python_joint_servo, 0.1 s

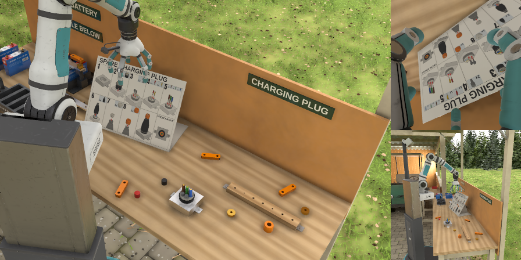R joints 15 13 114 0 53 0, 511 -122 317, 0 0 -100, 96 -27 0, 144, tips 0 -78 147, 73 -23 147, 50 69 147, -45 62 147, -73 -24 147. Torso joints 831. Base. Camera -841 -476 1207, 76 5 -65, 11 -99 5
arm.servo_j([0.268, 0.234, 1.987, 0.005, 0.917, 0.000])
arm.gripper.move(0.144)
arm.move_thumb(0.000, -0.078, 0.147)
arm.move_index(0.073, -0.023, 0.147)
arm.move_middle(0.050, 0.069, 0.147)
arm.move_ring(-0.045, 0.062, 0.147)
arm.move_little(-0.073, -0.024, 0.147)
torso.move(0.831)
base.move(0.000, 0.000, 0.000)

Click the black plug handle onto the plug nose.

arm.servo_j([0.256, 0.250, 1.963, 0.001, 0.931, 0.014])
arm.gripper.move(0.133)
arm.move_thumb(0.000, -0.072, 0.147)
arm.move_index(0.069, -0.022, 0.147)
arm.move_middle(0.045, 0.061, 0.147)
arm.move_ring(-0.042, 0.058, 0.147)
arm.move_little(-0.068, -0.022, 0.147)
